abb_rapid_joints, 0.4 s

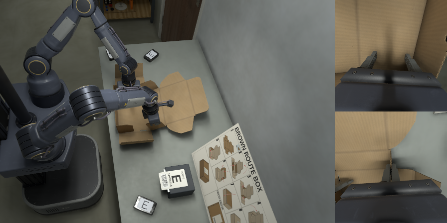R joints -14 43 1 91 -36 43 40, 555 -108 83, 24 -1 -97, -3 -100 0, 3. L joints 2 46 17 104 -34 39 -53, 453 79 17, -1 -19 -98, -100 3 0, 79. Torso joints 479. Base. Camera 341 -722 1177, 21 51 -84, 97 -22 12
T_ROB_R: MoveAbsJ [-14.1,42.6,0.6,91.3,-36.0,42.6,39.6], vmax, fine, tool0;
T_ROB_R: g_MoveTo 3.0;
T_ROB_L: MoveAbsJ [2.0,45.6,17.3,103.7,-34.4,39.4,-52.9], vmax, fine, tool0;
T_ROB_L: g_MoveTo 78.9;
Set_torso [479.5];
Set_base [0.0,0.0,0.0];

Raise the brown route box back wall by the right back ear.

T_ROB_R: MoveAbsJ [-27.8,37.1,-13.7,110.8,-51.3,22.6,60.9], vmax, fine, tool0;
T_ROB_R: g_MoveTo 4.1;
T_ROB_L: MoveAbsJ [2.4,47.0,17.0,103.0,-34.2,39.5,-53.0], vmax, fine, tool0;
T_ROB_L: g_MoveTo 80.0;
Set_torso [478.5];
Set_base [-0.1,0.1,0.0];
